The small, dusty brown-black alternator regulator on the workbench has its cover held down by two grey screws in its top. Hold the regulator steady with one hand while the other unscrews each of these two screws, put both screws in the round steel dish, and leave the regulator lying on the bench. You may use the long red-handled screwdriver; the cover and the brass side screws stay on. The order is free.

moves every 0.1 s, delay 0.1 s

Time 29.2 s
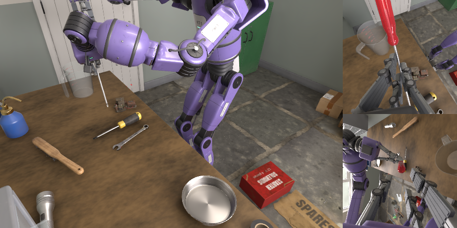C537 R413564497532567433471574560038e422561608 L427598458487576564594488533005e515577426

R507520482
R509522478
R511524477
R511523477
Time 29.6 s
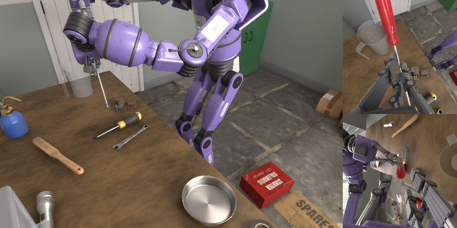C537 R416571491532567433471574560038e422565604 L427598458487576564594488533005e515577426

R509519481
R507514485500501500497
R505510489500501500497
R504507493
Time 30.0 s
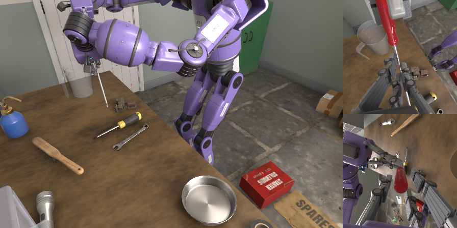C537 R421581481532567433472574561038e421570598 L427598458487576564594488533005e515577426

R502504496
hold
hold
R500500501500500500465
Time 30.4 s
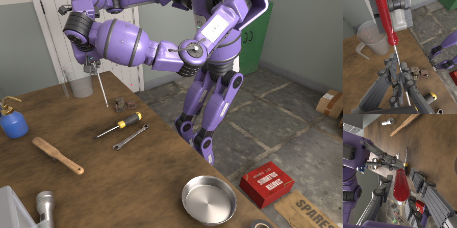C537 R422583479532567433472574561035e421571597 L427598458487576564594488533005e515577426

hold
R500500500
hold
hold
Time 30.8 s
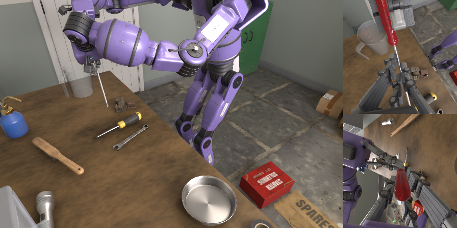C537 R422583479532567433472574560019e421571597 L427598458487576564594488533005e515577426

hold
L501500500500500500524
hold
hold
hold
